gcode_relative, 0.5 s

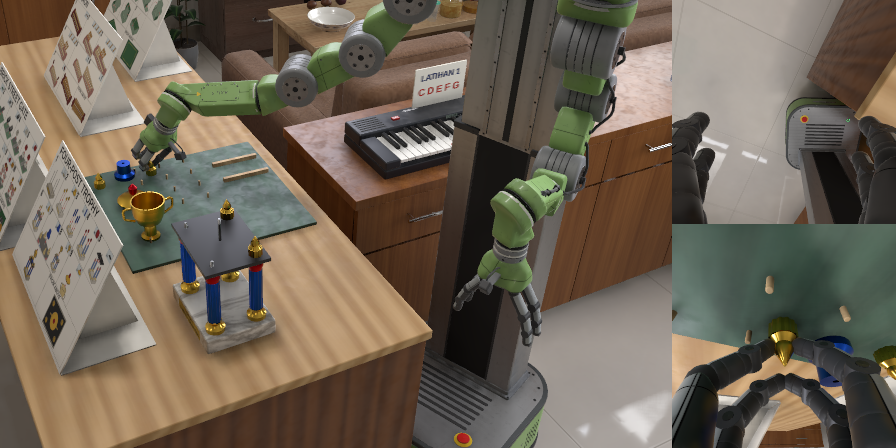R 342 -796 807, 2 -53 -85, 100 4 0, 12, tips 18 -13 146, 18 14 146, -18 6 146, -18 -5 146. L 384 251 908, 0 0 -100, 0 -100 0, 126, tips 18 74 147, 18 -74 147, -18 -74 147, -18 74 147. Base. Camera 1532 731 1956, -65 -49 -58, -63 78 4

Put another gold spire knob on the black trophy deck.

T1 G91 G1 X4.7 Y4.5 Z28.5 A0.6 B0.3 C1.5 S0.0
